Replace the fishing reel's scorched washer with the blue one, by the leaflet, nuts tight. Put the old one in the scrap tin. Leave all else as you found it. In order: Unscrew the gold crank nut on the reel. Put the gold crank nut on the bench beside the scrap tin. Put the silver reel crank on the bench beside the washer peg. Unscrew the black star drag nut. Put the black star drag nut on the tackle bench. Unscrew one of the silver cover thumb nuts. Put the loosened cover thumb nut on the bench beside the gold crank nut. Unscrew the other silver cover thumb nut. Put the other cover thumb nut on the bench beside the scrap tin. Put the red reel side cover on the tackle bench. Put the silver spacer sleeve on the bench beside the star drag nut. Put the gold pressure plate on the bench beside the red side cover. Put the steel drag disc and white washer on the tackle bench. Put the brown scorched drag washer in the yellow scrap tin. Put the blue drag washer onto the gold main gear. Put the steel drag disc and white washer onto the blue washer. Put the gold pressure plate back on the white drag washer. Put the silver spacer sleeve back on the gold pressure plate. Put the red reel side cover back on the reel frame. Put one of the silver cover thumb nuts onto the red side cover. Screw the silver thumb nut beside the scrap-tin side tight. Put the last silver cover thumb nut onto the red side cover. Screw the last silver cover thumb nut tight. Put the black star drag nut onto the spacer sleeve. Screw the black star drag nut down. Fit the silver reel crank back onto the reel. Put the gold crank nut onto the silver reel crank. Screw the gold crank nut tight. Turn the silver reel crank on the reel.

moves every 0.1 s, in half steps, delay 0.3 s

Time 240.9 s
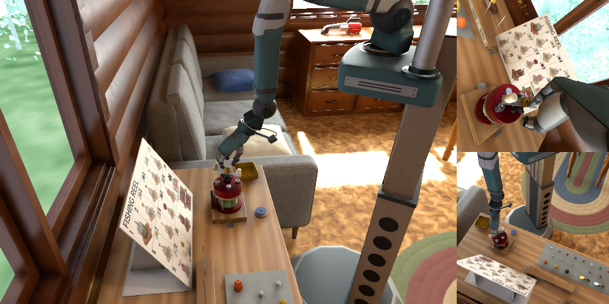C533 R496665487489597521412500452013t515527624i515566625m506544574e533526495

R462500464i501493499
R455500492500502500500i500497500
R476500524500506500500i500499500
R476498537500508500500t497505499i500501500
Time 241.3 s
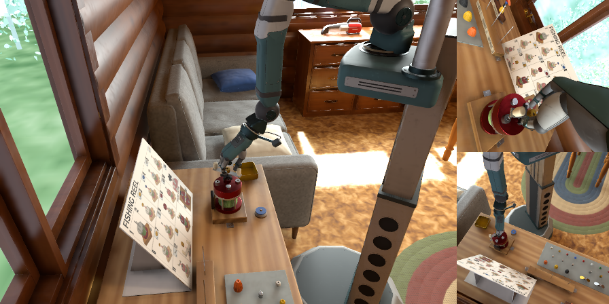C533 R496665480487597520415500447013t515527624i515567625m506544574e534526490

R469500535498508501500t493506499
R500500536498508501500t493509499
R543502535500506500500t497508499
R546498507501498502500t501501500
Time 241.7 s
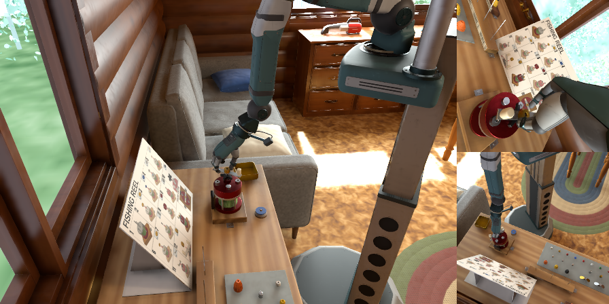C533 R491665484489597521413501451018t518521625i515565625m506544574e534526493

R524498476501492502500t502498500
R520500464500490500500
R527502466499492498500
R499502463499492498500i501495499
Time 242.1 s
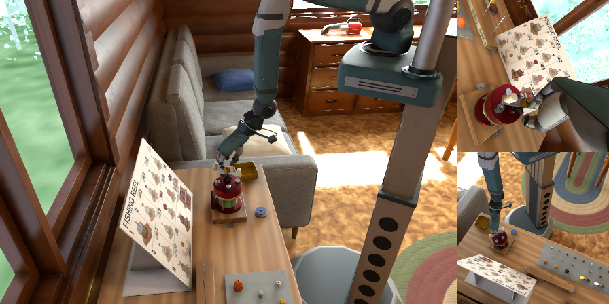C533 R496665487488597521412499452010t514530624i515566625m506544574e533526495

R462500464i501493499
R457500493500500500500i500498500
R476500524500506500500
R474498535500508500500
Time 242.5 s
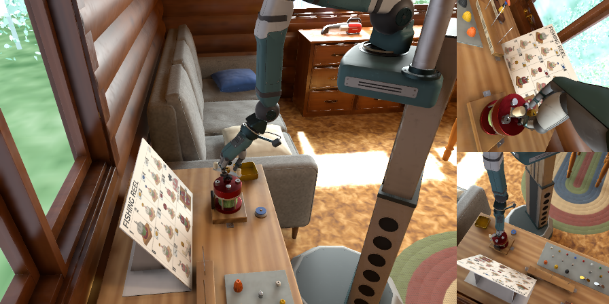C533 R496666480487597520415500447012t515528624i515566625m506544574e534526490

R469500535500508500500t493505499
R498500537498508501500t492509499
R541500536500506500500t496509499
R546498507501500502500t500502500
